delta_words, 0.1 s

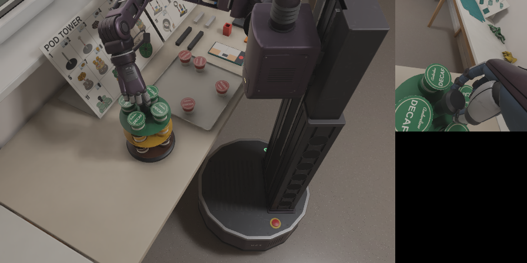R -158 773 619, 1 100 1, 39 0 -92, 12, tips 2 22 105, 24 55 106, 6 38 59, -8 35 52, -18 34 47. Base. Camera 999, 0 83 55, 100 0 0

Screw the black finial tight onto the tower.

R away 1 tipaway 0 close 12t513514495i493486494m500500500r500500499l500500500 B500500500
